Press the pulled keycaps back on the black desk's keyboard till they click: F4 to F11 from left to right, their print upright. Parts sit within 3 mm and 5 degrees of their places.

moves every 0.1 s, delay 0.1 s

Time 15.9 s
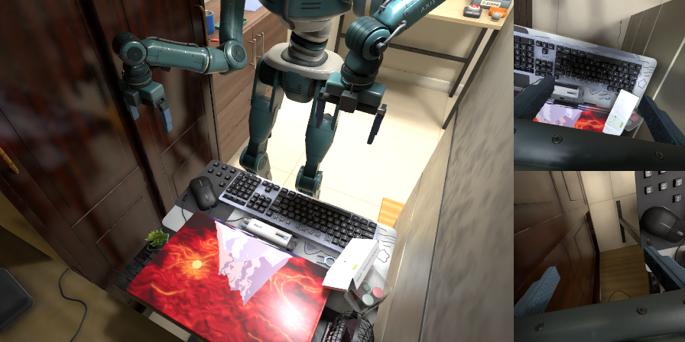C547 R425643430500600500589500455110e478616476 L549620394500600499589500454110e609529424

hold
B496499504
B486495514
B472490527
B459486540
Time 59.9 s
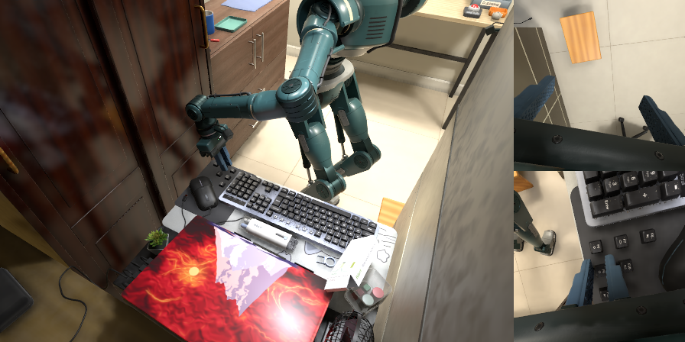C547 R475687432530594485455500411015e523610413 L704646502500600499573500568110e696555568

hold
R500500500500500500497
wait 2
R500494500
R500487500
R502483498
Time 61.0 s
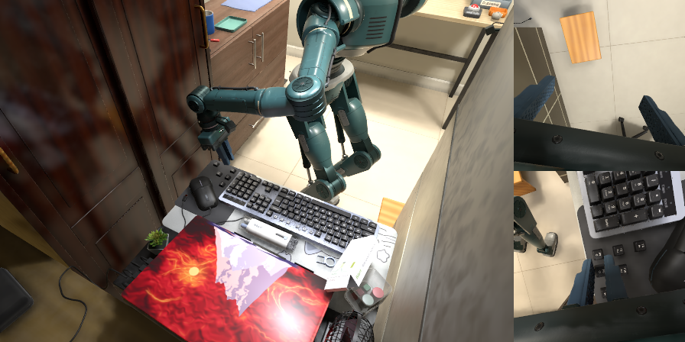C547 R478678429530594485455500411015e528608411 L704646502500600499573500568110e696555568

R531495467
R535498465
R535500465
R534500464
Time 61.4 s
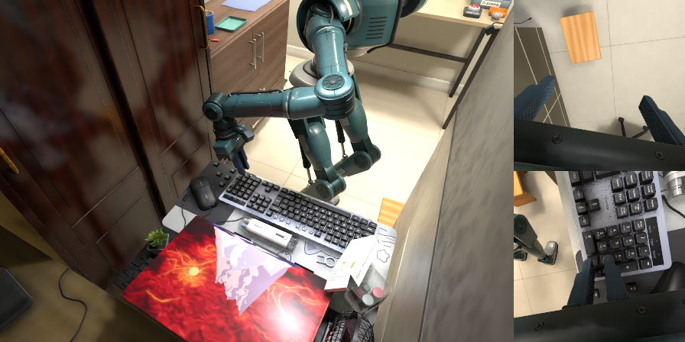C547 R492676415530594485455500411015e544605409 L704646502501600500573500568110e696555568

R534500465
R534500465
R534500464
R534500464
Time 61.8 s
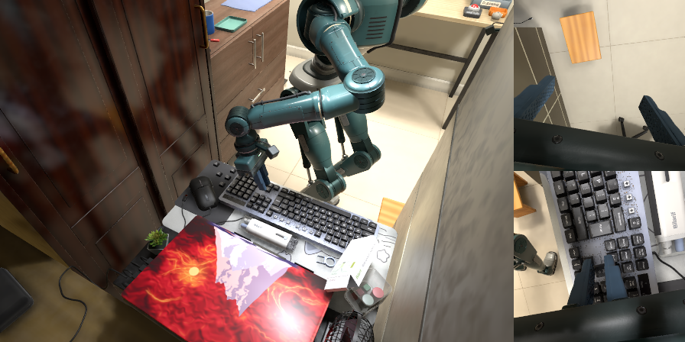C547 R507676400530594485455500411015e560601410 L704646502501600500573500568110e696555568

R534500465
R535500465
R534501464500501500500
R534501465
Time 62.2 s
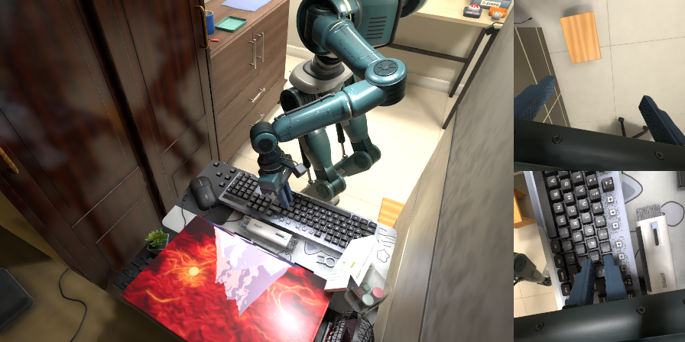C547 R520676386530594485455500411015e572598413 L704646502500600500573500568110e696555568

R533502466
R527504472
R519506480
R512506487
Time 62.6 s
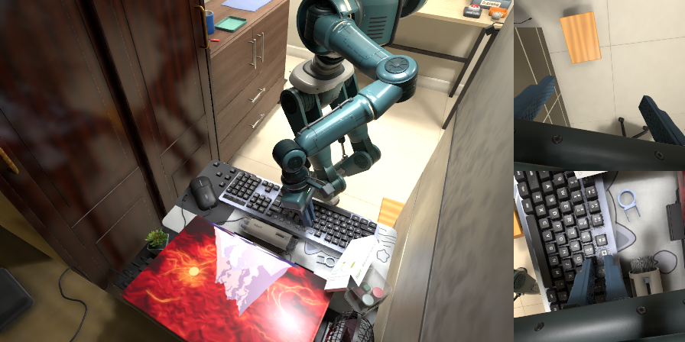C547 R535677371530594485454500411015e578598416 L704646502500600499573500568110e696555568

R506506493
R503504497
hold
hold
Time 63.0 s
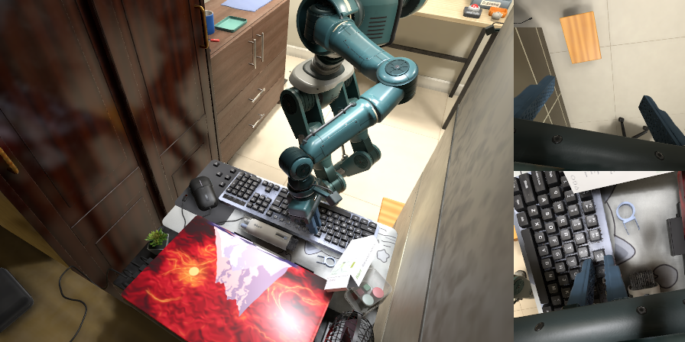C547 R538679369530594485454500411015e579599416 L704646502500600499573500568110e696555568

hold
R499503500
R499506500
R499506500
R500504500
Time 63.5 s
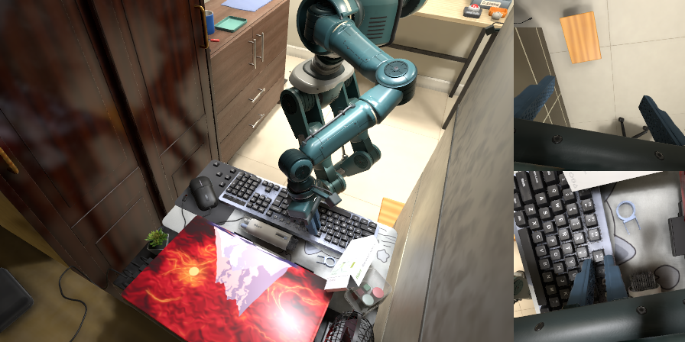C547 R538681369531594484454500411015e579600416 L704646502500600499573500568110e696555568

R500502500
R500501500500500500507
hold
hold
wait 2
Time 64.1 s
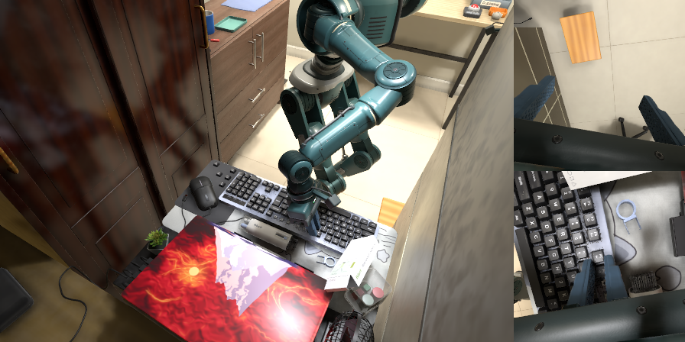C547 R538682369531594484454500411015e579601416 L704646502500600499573500568110e696555568

hold
R500499500
R500496500
R500493500
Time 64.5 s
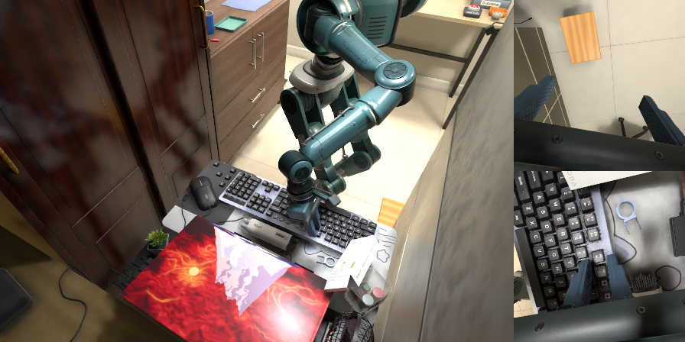C547 R538682369531594484454500411022e579601416 L704646502500600499573500568110e696555568

hold
hold
R500500500
hold
R500500500500500500479
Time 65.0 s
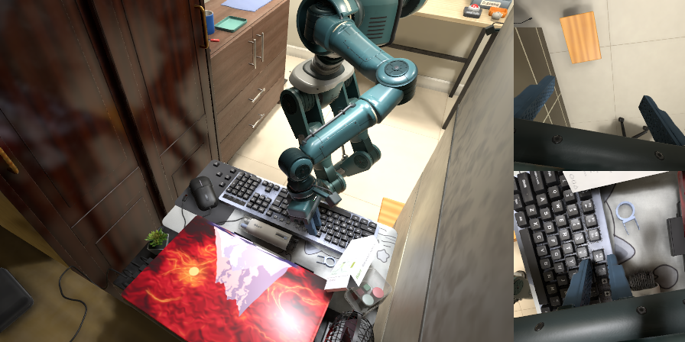C547 R538680369531594484454500411022e579600416 L704646502500600499573500568110e696555568

hold
hold
hold
hold
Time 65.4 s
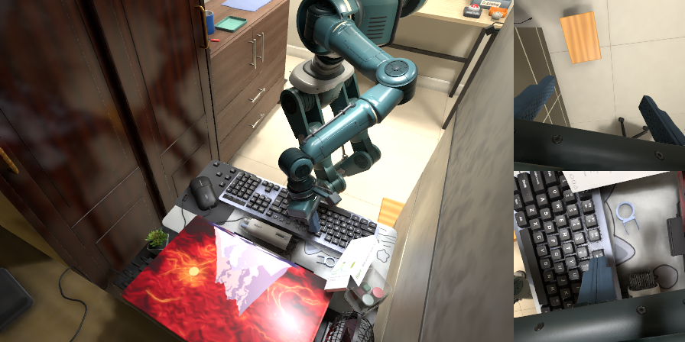C547 R538680368531594484454500411000e579600416 L704646502500600499573500568110e696555568

R499503501
R498506502
R498508501
R499510500
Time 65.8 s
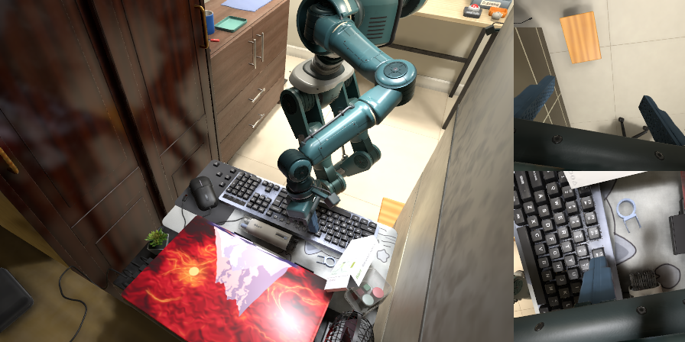C547 R537682369531594484454500411000e579600416 L704646502500600499573500568110e696555568

R500511500
R500515500
R501515500
hold
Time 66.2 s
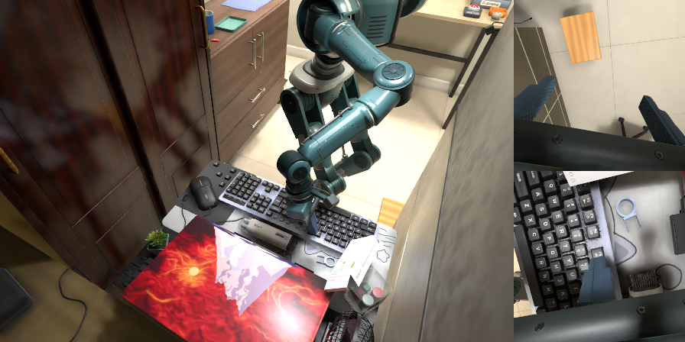C547 R537683369531594483454499411000e578602416 L704646503500600499573500568110e696555568

hold
R500500500
R499487501e504489501
R495483505e502487500
R488487512500500500523e497492498
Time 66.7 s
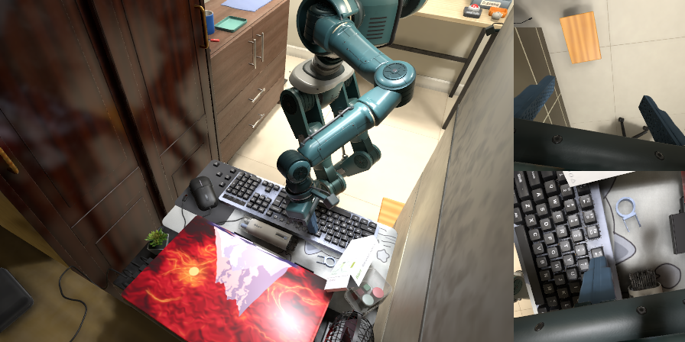C547 R537682369531594484454500411000e579600416 L704646502500600500573500568110e696556568

R476495522e491498496
R466498530e485501494
R462499534e479502492
R462500535500499500500
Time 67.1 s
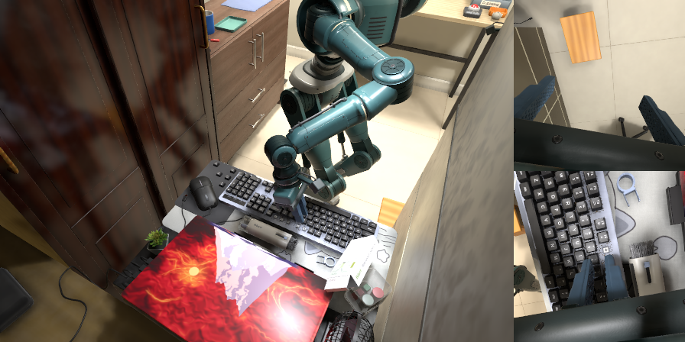C547 R527677378530594484454500411020e575598414 L704646502500600499573500568110e696555568

R462500535
R462500535
R462500535
R461500535
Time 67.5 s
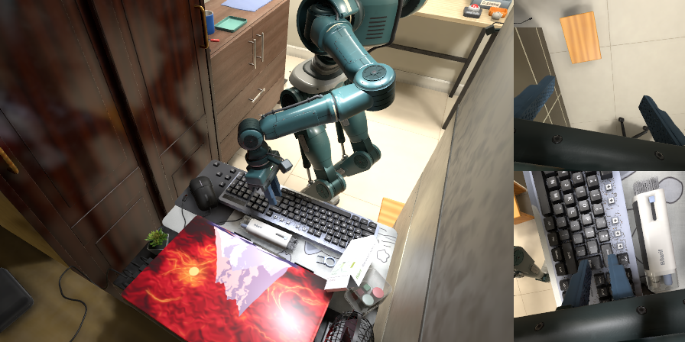C547 R510677393531594484455500411023e564601411 L704646502500600499573500568110e696555568

R462500534
R462501535
R462502535
R462504533
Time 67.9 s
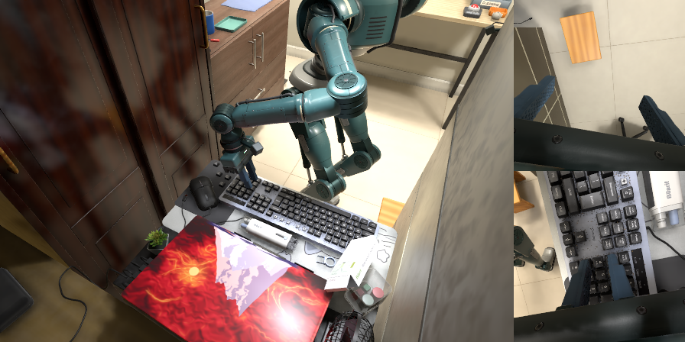C547 R493677408531594485455500411023e549604409 L704646502500600499573500568110e696555568

R470508526
R478512520500500500500
R487513512
R493512506
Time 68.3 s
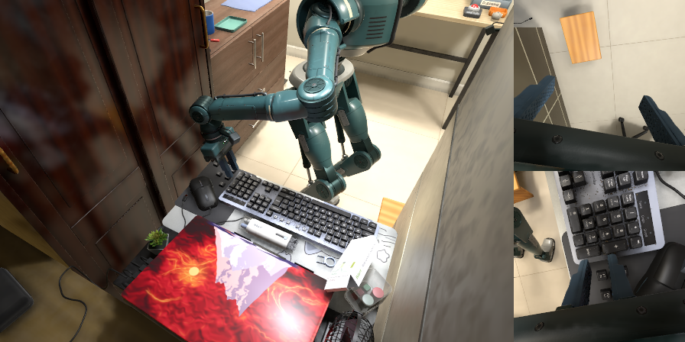C547 R480680419531594485455500411023e533608410 L704646502500600499573500568110e696555568

R498508502
hold
hold
R500500500
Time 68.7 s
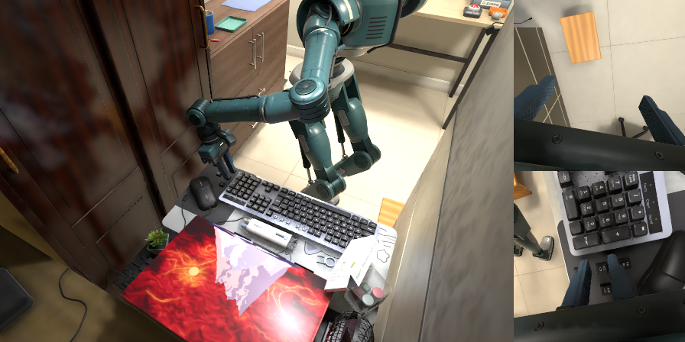C547 R478684421531594485455500411023e531609411 L704646502500600499573500568110e696555568

R500501500
R500505500
R500510500
R500509500
R500506500
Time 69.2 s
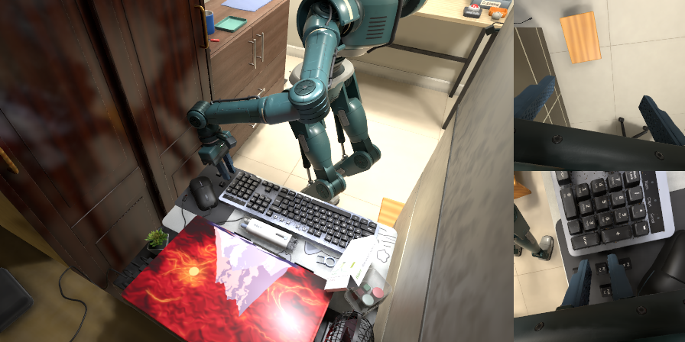C547 R478686421531594485455500411023e530610411 L704646502500600499573500568110e696555568

R500503500
hold
hold
R500500500500500500489
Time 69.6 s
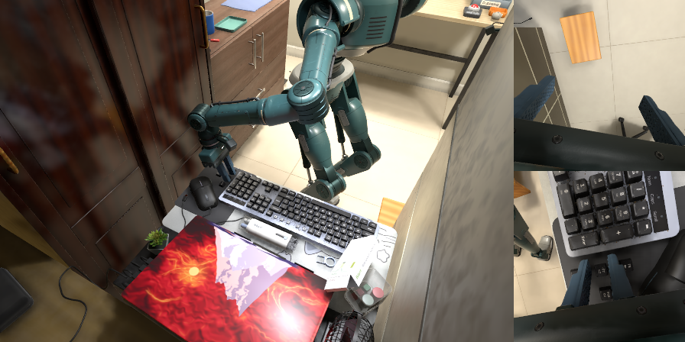C547 R478687421531594485455500411023e530610411 L704646502500600499573500568110e696555568

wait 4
R500500500500500500497
hold
hold
R500494500
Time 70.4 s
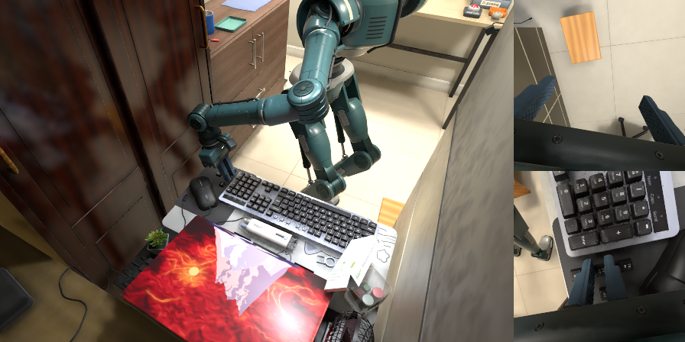C547 R478687421531594485455500411015e530610411 L704646502500600499573500568110e696555568

R500487500
R502483498
R506482496
R511483490
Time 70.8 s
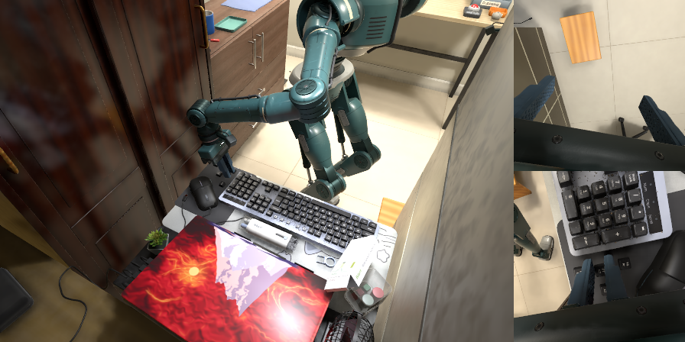C547 R478683421530594485455500411015e531609411 L704646502500600499573500568110e696555568

R517485484
R525490477
R531495471
R534498468
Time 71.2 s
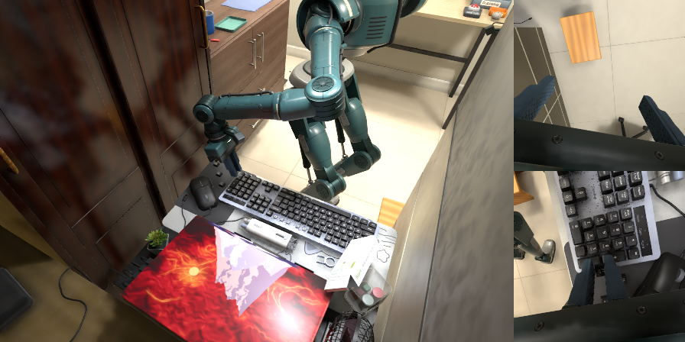C547 R486677414530594485455500411015e541606409 L704646502501600500573500568110e696555568

R534500468
R534500468
R534500468
R534500469
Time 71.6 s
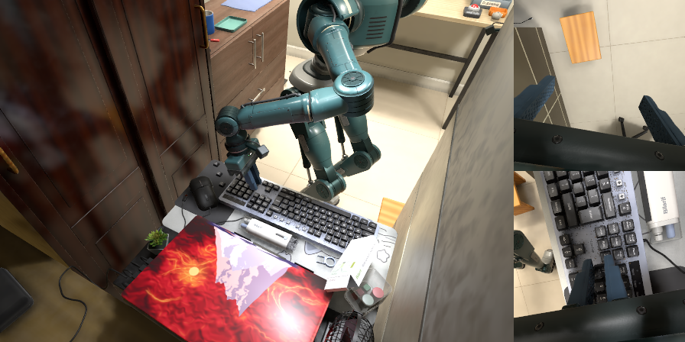C547 R501676400530594485455500411015e556603409 L704646502501600500573500568110e696555568

R534500469
R534500468
R534500468
R533501469
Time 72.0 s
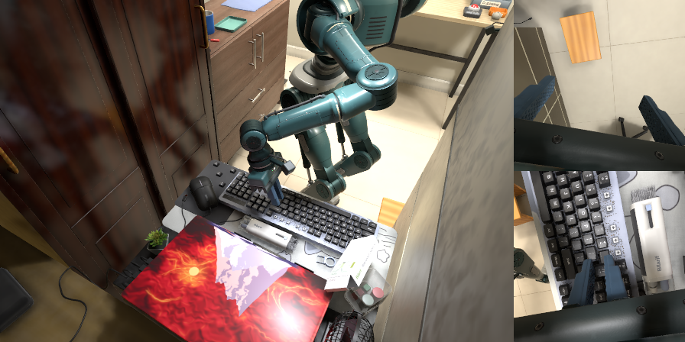C547 R516676387531594485455500411015e568600412 L704646502500600500573500568110e696555568

R533502469500501500500
R528504474
R521506481
R512507489
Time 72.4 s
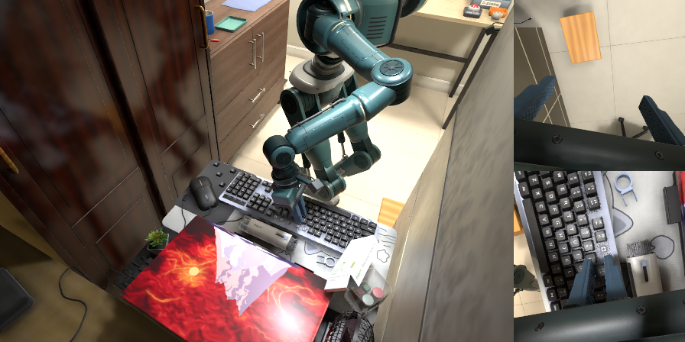C547 R529677375531594485454500411015e576599415 L704646502500600500573500568110e696555568

R506506493
R503503497
hold
hold
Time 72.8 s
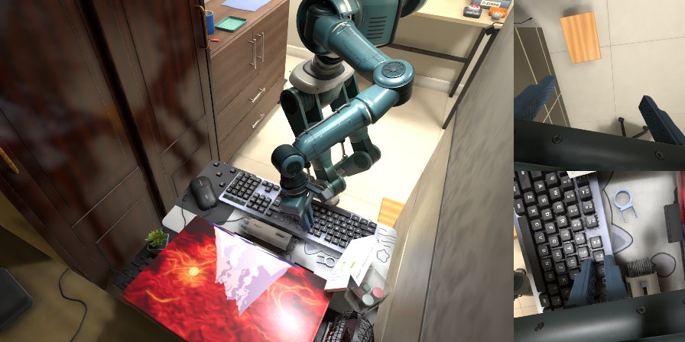C547 R534679371531594485454500411015e577600415 L704646502500600499573500568110e696555568

hold
R499503500500501500500
R499506499500502500500
R499506499
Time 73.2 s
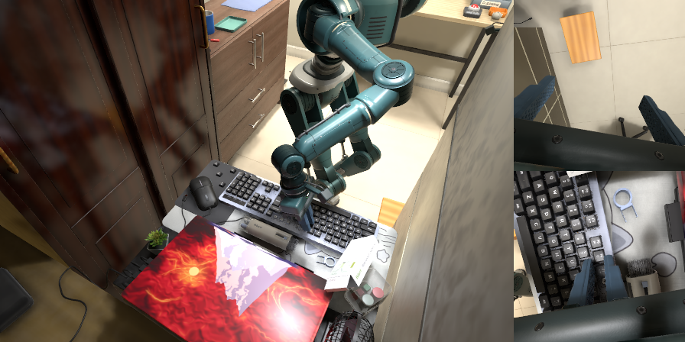C547 R534680371530594484453500412015e577600415 L704646502500600499573500568110e696555568

R499504500
hold
R500501500500500500507
hold
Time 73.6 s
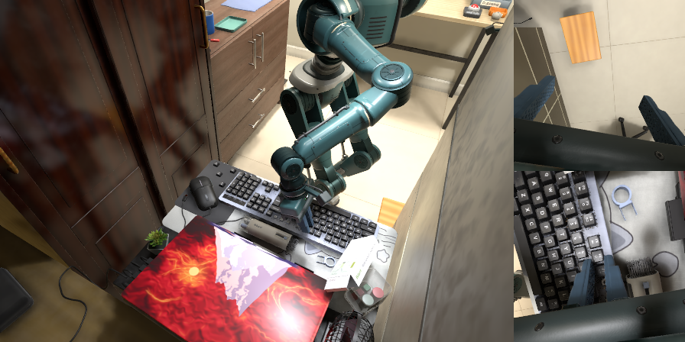C547 R533682371530594484453500412015e577601415 L704646502500600499573500568110e696555568

hold
hold
R500499500
R500496500500499500500
R500494500500498500500
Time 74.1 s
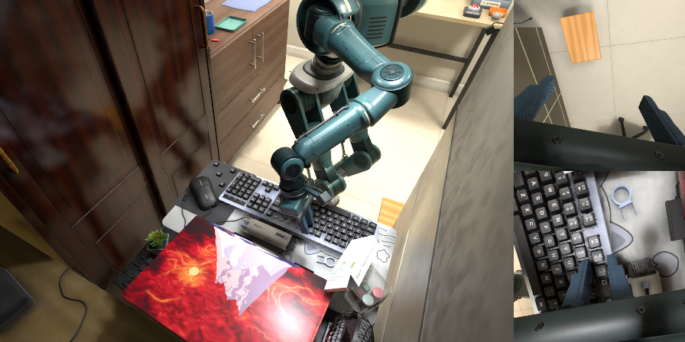C547 R533682371530594484453500412022e577601415 L704646502500600499573500568110e696555568

R500495500
hold
hold
hold
R500500500500500500479
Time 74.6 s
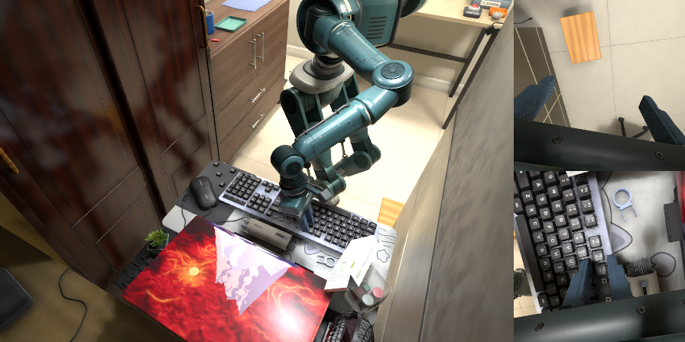C547 R533680371531594484454500411022e577600415 L704646502500600499573500568110e696555568

hold
hold
hold
hold
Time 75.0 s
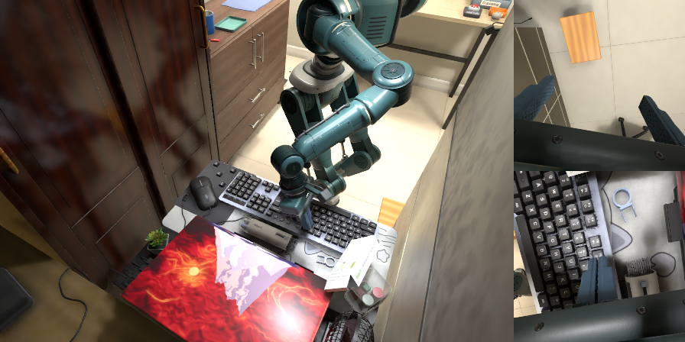C547 R533680371531594484454500411000e577600415 L704646502500600499573500568110e696555568

hold
R500502501
R499505502
R499508502
R499510500
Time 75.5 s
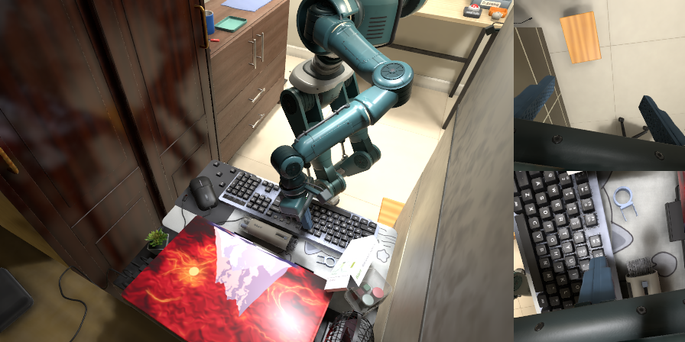C547 R533681371531594484454500411000e577601415 L704646502500600499573500568110e696555568

R500511500
R500514500
R500516500
hold
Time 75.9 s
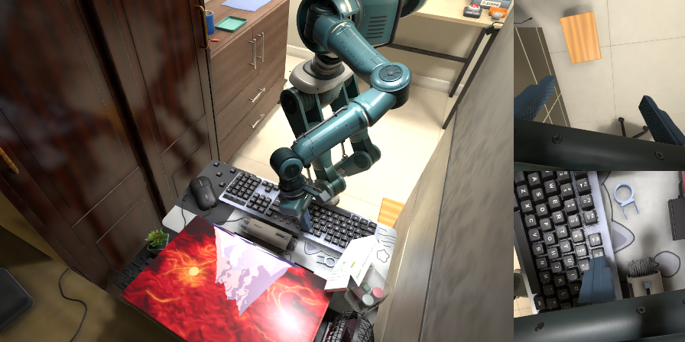C547 R533682371531594484454500411000e576602415 L704646503500600499573500568110e696555568

hold
R500501500e501496500
R499488501e503488500
R494484504
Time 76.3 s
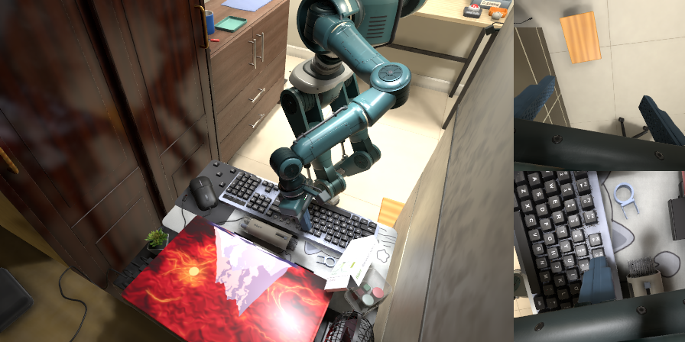C547 R533682371531594484454500411000e576602415 L704646503500600499573500568110e696555568

R487487510500499500523
R476494518
R466498524500500500500
R462499528
